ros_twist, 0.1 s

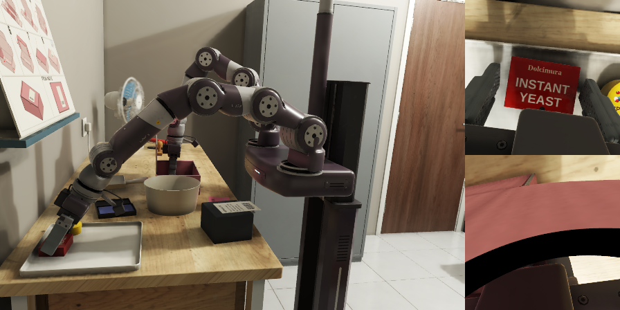R 397 -355 887, 7 0 -100, 0 -100 0, 13. L 695 280 890, 50 1 -87, -7 -100 -5, 91. Base. Camera 478 1144 1281, -21 -96 -20, -98 21 6

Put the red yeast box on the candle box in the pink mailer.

right_twist: {linear: {x: 0.000, y: 0.000, z: 0.000}, angular: {x: 0.00, y: 0.00, z: 0.00}}
right_gripper: {position: 0.000}
left_twist: {linear: {x: 0.000, y: -0.001, z: -0.006}, angular: {x: 0.00, y: 0.00, z: 0.00}}
left_gripper: {position: 0.091}
cmd_vel: {linear: {x: 0.000, y: 0.000}, angular: {z: 0.00}}
